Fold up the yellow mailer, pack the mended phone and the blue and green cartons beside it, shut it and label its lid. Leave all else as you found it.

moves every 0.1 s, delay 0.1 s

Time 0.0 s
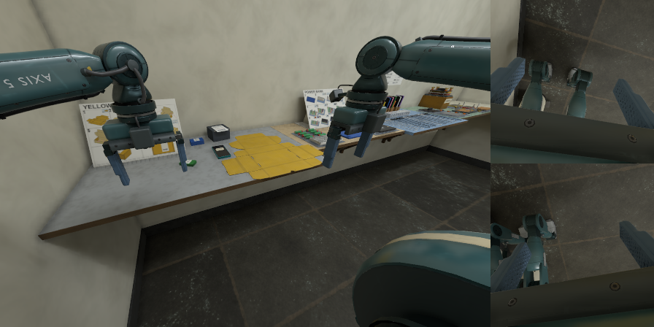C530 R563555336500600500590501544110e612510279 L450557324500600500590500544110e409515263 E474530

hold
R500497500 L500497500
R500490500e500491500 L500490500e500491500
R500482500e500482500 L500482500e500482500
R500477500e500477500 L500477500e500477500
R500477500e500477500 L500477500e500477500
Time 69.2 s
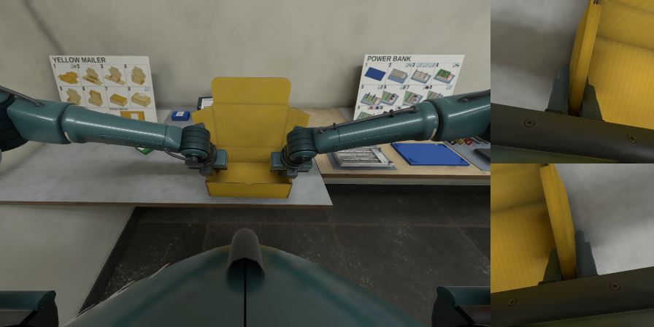C546 R533611337502591541600499497009e597529295 L475608340502589545600500496010e405534299 E500546

hold
hold
R503504502502500498526 L495522500498500501526
R502502502501500499500 L495520500
R500501502 L496517500
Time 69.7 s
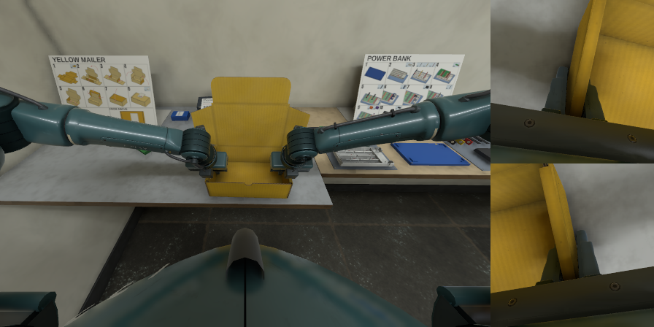C546 R533610337503591540600499497026e597529295 L474609339501591542600500496027e405534299 E500546

R499498501501500500500 L497513502
R498488497 L497511502
R498475493500500500500 L498509503
R498463488e506478491 L498507503503500499500
R501457484499500500500e511474486 L499505503
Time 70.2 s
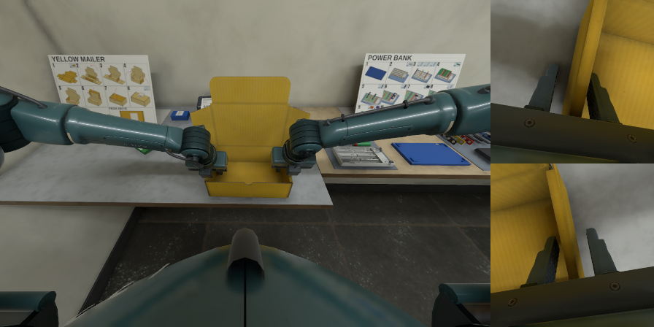C546 R533600333502591541600499496035e599523292 L474609339502591542600500496035e405533298 E500546

R514460478496500500500e521478478 L499503503503500500500
R529468473492500500500e534485468 L500502503
R544477468489500501500 L500501502
R554484464486500501500 L500498502
R559487462484500500500 L500494500502500499500
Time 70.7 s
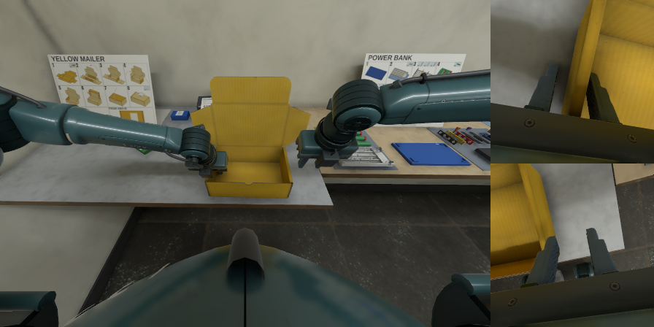C546 R553583316501597524600500497035e618519272 L475608339502590544600500496035e405533298 E500546

R555488464485499500500 L501486497
R534493477491499501500 L500472492
R513499492496500500500 L499459488500500500500
L493455487498499500500
L483459491495497500500
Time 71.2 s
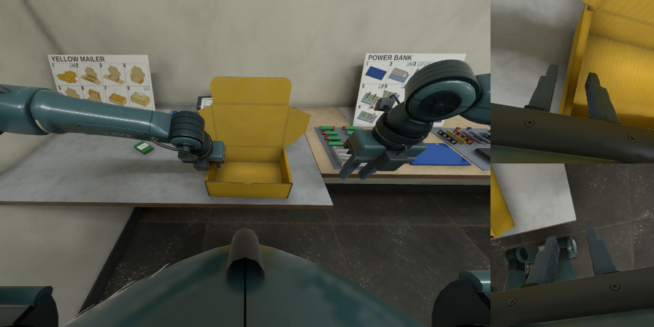C546 R565581308500599514600500497035e627524258 L473592334502590544600499497035e401525294 E500546

L463473502489493499500
R500500500 L445487514483489498500
L436494519481487498500e476502479
L434494519481487498500
L435492518481487498500
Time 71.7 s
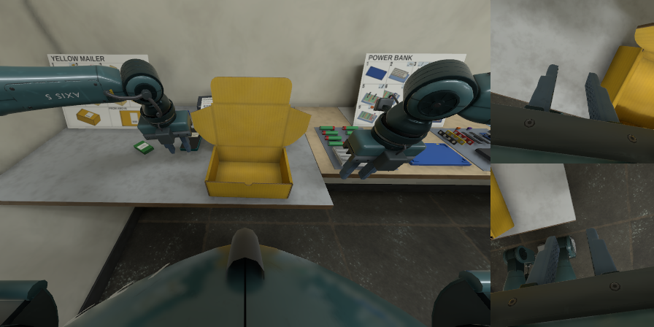C546 R565580308501599514600500497035e627524258 L446583341499598517599498516035e388523283 E500546

L440493517482488498500
L463496511489493499500
L487499504496497500500
hold
hold
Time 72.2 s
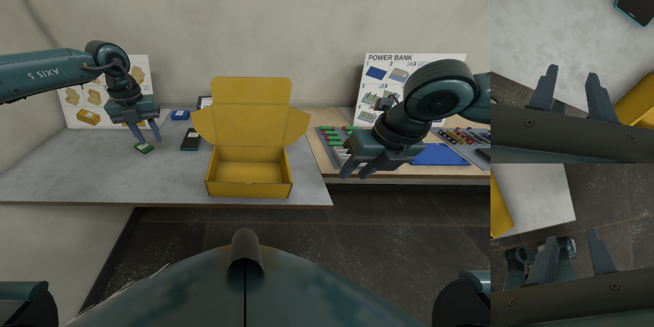C546 R565580308501599514600500497035e627524258 L429580345501600499596499528035e388525283 E500546

hold
hold
R500500499
R500499499 L501500500
hold
hold
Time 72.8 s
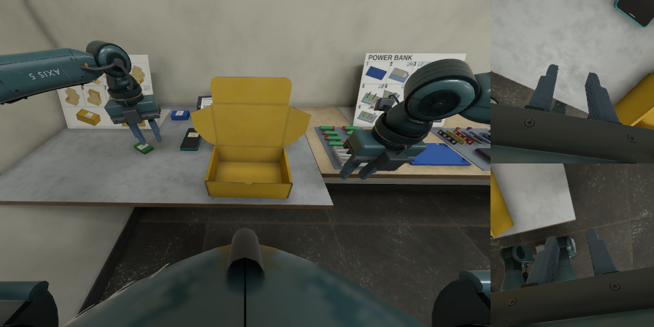C546 R565580308501599514600500497035e627524258 L429581345500600500596500528035e388525283 E500546

hold
B501502497
B506507489
B512514477
B519521466
L499501500 B524527458
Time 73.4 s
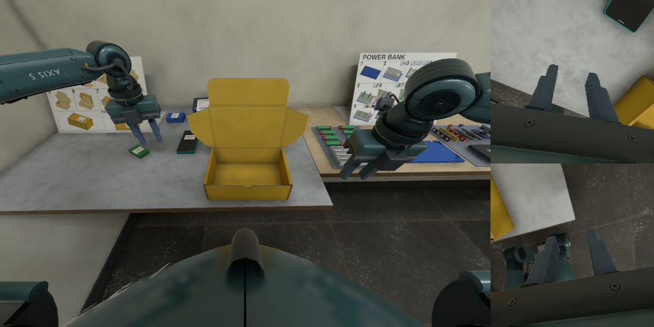C546 R565580308500599514600500497035e628524259 L429581345500600500596500528035e388525280 E500546

B527530452
B527531449
B527531450
B525528455
B521524462
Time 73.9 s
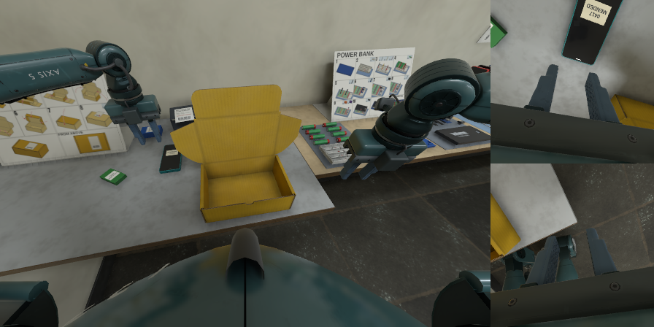C546 R566580308501599514600500497035e628524258 L429581345500600500596500528035e388525280 E500546

B516518471
B509511482
hold
hold
hold
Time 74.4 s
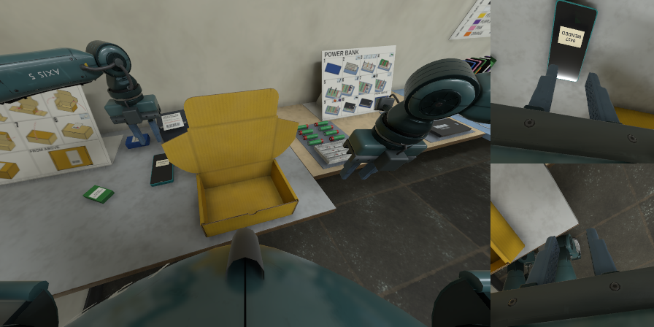C546 R565580308501599514600500497035e627524258 L429581345500600500596500528035e387525283 E500546

hold
hold
hold
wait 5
L498516499500500500540
L497532498500500500540
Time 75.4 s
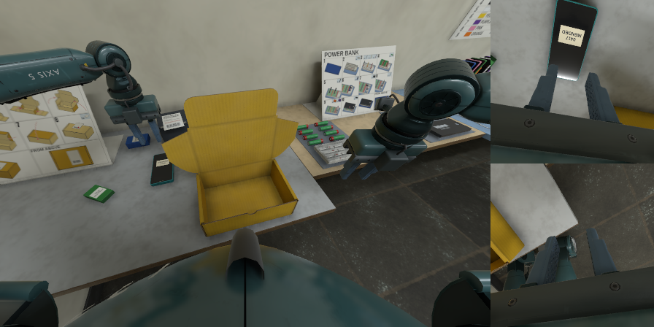C546 R565580308501599514600500497035e627524258 L429581345500600500596500528035e387526283 E500546

L497536498500500500540
L499528499501500500540
L500516499501500500540
L500505500500500500532
hold
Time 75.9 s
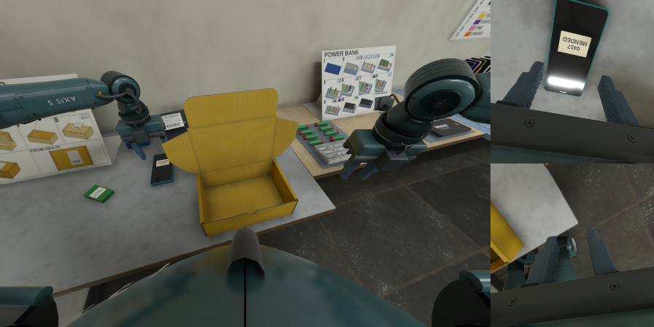C546 R565580308501599514600500497035e627524258 L428595344500600500596500528077e386531283 E500546

hold
hold
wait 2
L500499500
hold
hold
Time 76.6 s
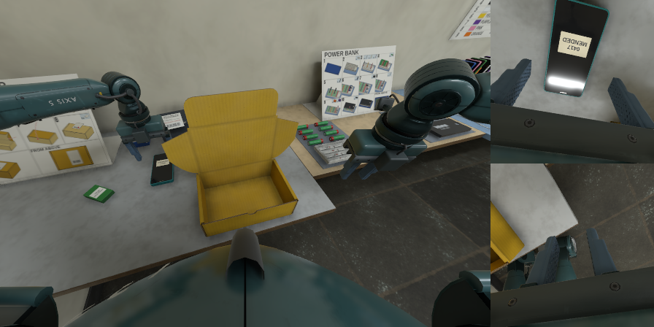C546 R565580308501599514600500497035e627524258 L428595345500600500596500528096e386531283 E500546

hold
L497512507
L494525513
L495531510
L498528504
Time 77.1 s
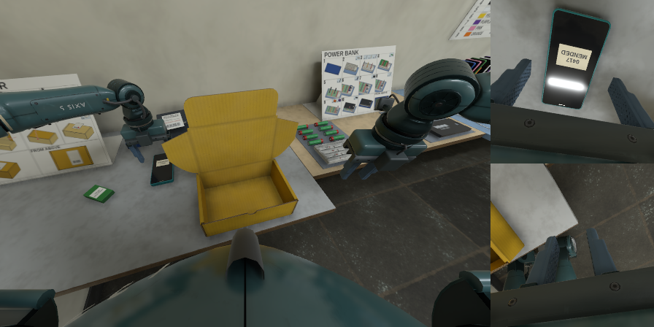C546 R565580308501599513600500497035e627524258 L427605348500600500596500528096e388534285 E500546

L500522500
L500516500
L500508500
L500502500
hold
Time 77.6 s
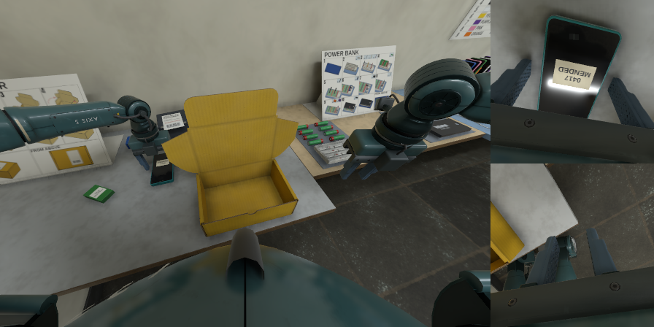C546 R565580308501599514600500497035e627524258 L427610348500600500596500528096e389537286 E500546

hold
L500500500500500500495
Le501497501
hold
L500499500500500500495
hold
L500500500500500500495
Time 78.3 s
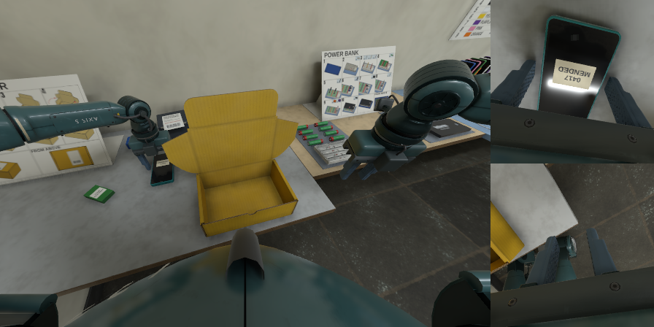C546 R565581308501599513600500497035e627524258 L427611348500600500596500528086e389537286 E500546

hold
L500500500500500500495
hold
L500500500500500500495
hold
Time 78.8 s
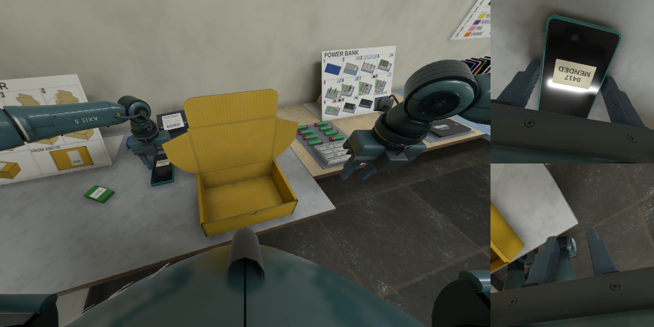C546 R565580308501599513600500497035e627524258 L427611348500600500596500528072e389537286 E500546

L500501500500500500495
hold
hold
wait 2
L500486500
L500470500
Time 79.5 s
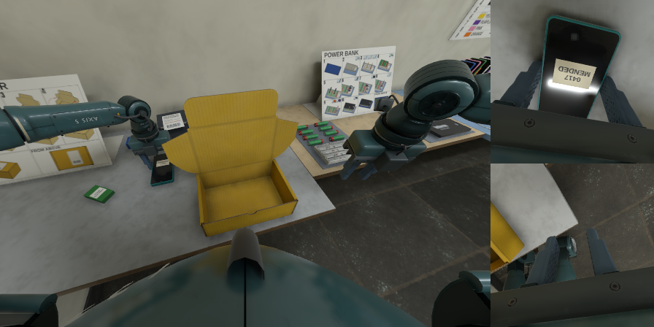C546 R565581308501599513600500497035e627524258 L427609348500600500596500528072e389536286 E500546

L500455501
L502450497500498500500
L507456479500492500500
L512469459500485500500e484485478
L515483445499479500500e481489473
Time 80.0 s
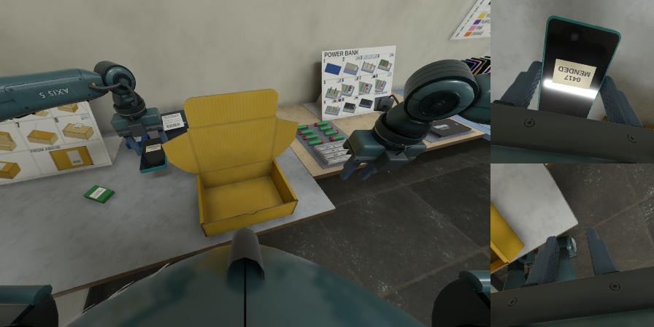C546 R565580308501599513600500497035e627524258 L429587340500600501592500538072e384528279 E500546

L518491439499476500500
L519495437499475500500
L521495437499475499500
L529496441499473499500
L538497448499470500500e505490505
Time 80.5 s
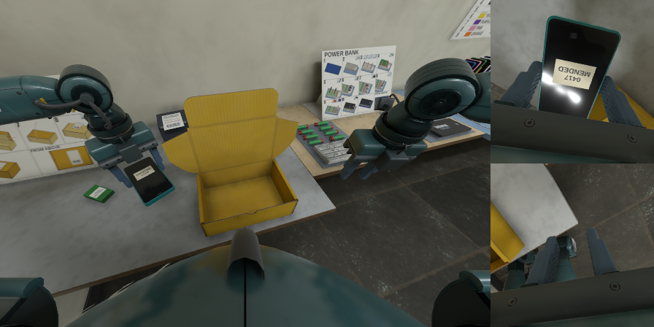C546 R566580308501599514600500497035e627524258 L442583305500600501561499579072e376526268 E500546

L549499463499468500500e521481526
L558501479499468500500e538477543
L564503496499471499500e550479550
L566505509499473499500e559483549
L566505515500474499500e563488544
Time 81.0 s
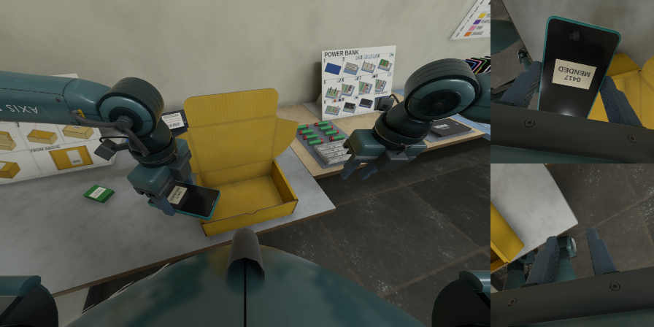C546 R565580308501599513600500497035e627524258 L473584299499600500511500599072e397516288 E500546

L566505518500475499500e564492536
L566505518500475499500e565496529
L562505517500477499500e561499522
L540503511501486499500
hold
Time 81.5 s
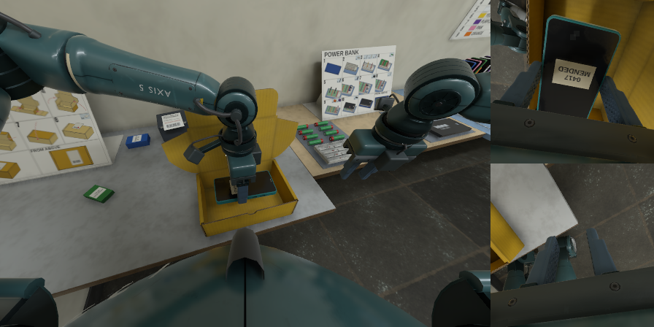C546 R565580308501599513600500497035e627524258 L500587306499600500476500597072e428514301 E500546

L502501500
hold
L501502500
L501515500
L500528500500499500500
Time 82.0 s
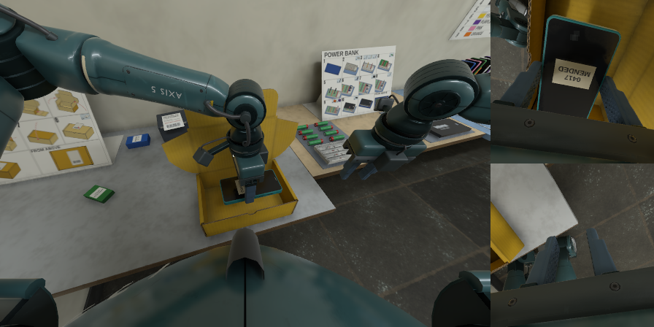C546 R565580308501599514600500497035e627524258 L501589306500600500475500597072e428515302 E500546

L499534500
L500533500
L500530499
L500525500
L500518500
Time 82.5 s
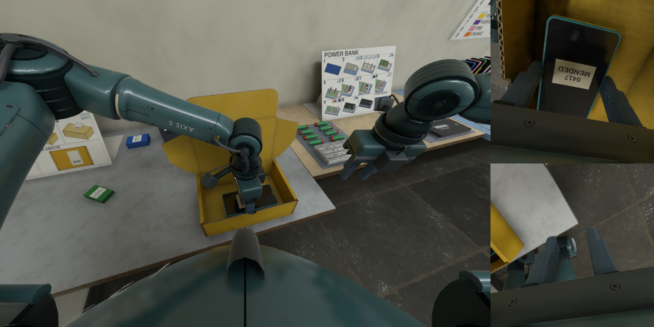C546 R565580308501599514600500497035e627524258 L501606306499600500475500597072e431524305 E500546

L500513500
L500506500
hold
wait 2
L500501500
L500502500
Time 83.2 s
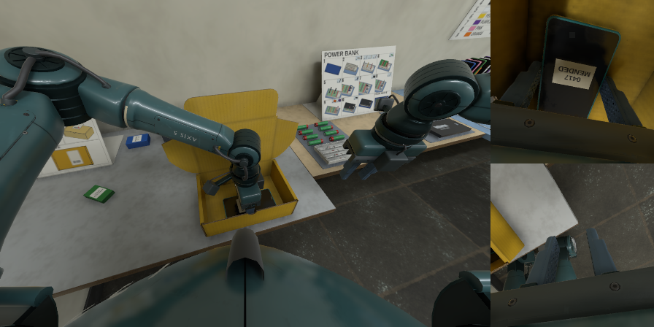C546 R565580308501599514600500497035e627524258 L501610306500600500475500597072e431526306 E500546

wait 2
L500502500500500500510
L500502500500500500508
L500501500
L500496500
L500478500
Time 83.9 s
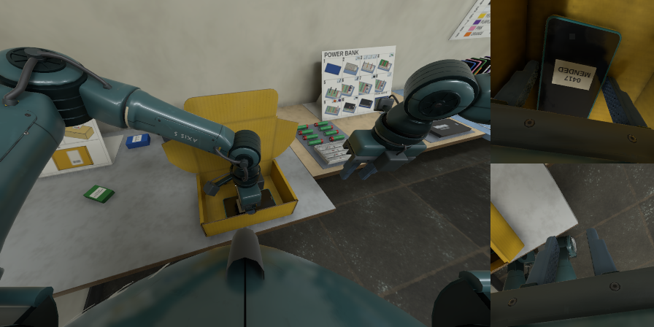C546 R565580308501599513600500497035e627524258 L501610306500600500475500597080e431526306 E500546

L500459500e493476493
L498451500e491471490
L492453498500501500500
L470468491500508501500
L447483485501515503500
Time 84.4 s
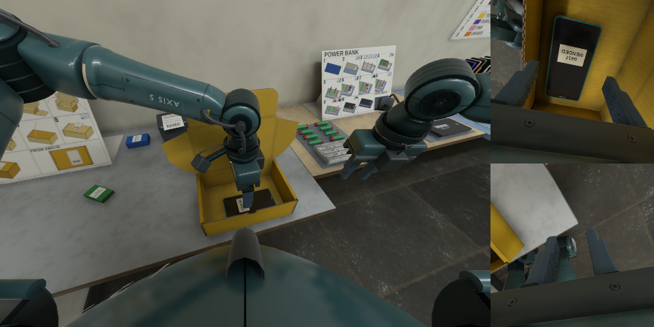C546 R565580308500599514600500497035e627524258 L492587304499600501482499598080e422514300 E500546

L435492482502518504500
L433494482502519504500
L432494484501519504500e438504459
L431495488501520505500e440508452
L432496499502521505500e446515448
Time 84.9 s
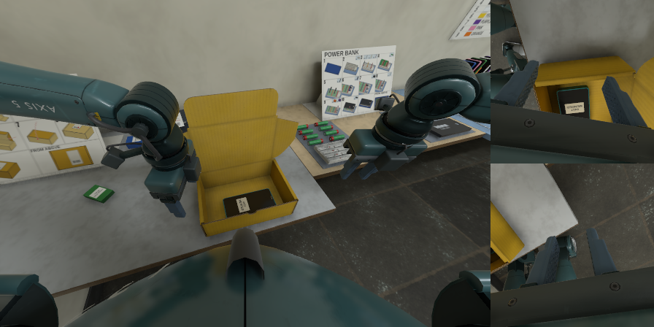C546 R565580308500599514600500497035e627524258 L459584297494600506514495599080e390515281 E500546

L434497512502522505500
L440499529502522506500
L446502543502522506500
L454503553502521505500
L459504558503519505500
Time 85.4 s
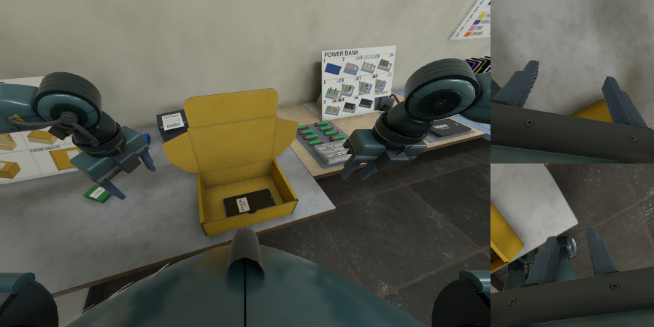C546 R565580308501599514600500497035e627524258 L427583317490598514555494583080e374526263 E500546

L462505561503519505500e504501509
L464504562503519505500e508496514
L464504562503519505500
L463504562503518504500
L463504562503518504500
